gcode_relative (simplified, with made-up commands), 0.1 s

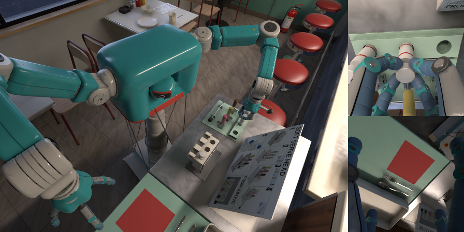R 359 -477 1199, 0 0 -100, 0 100 0, 126, tips 0 -73 123, 72 0 123, 0 72 123, -72 0 123. L 400 299 954, 0 0 -100, 82 -58 0, 18, tips 0 14 122, 15 0 122, 0 -17 123, -17 0 122. Base. Camera 578 -403 1699, -44 43 -79, 66 75 4

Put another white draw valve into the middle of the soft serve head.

T2 G91 G1 X-0.8 Y-2.9 Z11.6 A0.0 B0.0 C0.0 S2.8
T2 M100 (thumb) 0.0 1.7 1.4
T2 M100 (index) 2.6 0.0 1.9
T2 M100 (middle) 0.0 -1.7 1.7
T2 M100 (ring) -2.0 0.0 1.6
